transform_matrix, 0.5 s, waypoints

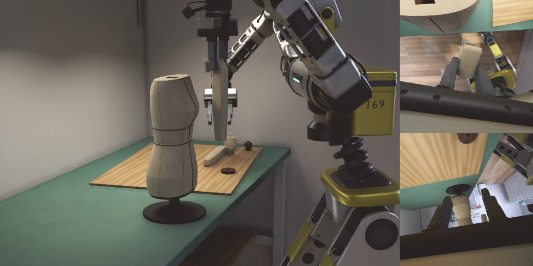R 284 -387 176, 10 74 -67, -99 16 3, 52. L 319 10 393, 0 0 -100, -65 -76 0, 29. Base. Camera 428 1486 524, -4 -98 -20, -100 4 0
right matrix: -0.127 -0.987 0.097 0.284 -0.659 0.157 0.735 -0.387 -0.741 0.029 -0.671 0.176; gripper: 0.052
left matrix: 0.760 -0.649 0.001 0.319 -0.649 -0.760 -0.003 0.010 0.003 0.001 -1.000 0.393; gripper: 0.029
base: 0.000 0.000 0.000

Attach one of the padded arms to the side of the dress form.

right matrix: -0.264 -0.958 0.107 0.284 -0.867 0.285 0.408 -0.498 -0.421 0.015 -0.907 0.122
left matrix: 0.302 -0.953 -0.002 0.351 -0.953 -0.302 -0.002 0.106 0.002 0.003 -1.000 0.393; gripper: 0.000
base: 0.000 0.000 -0.001
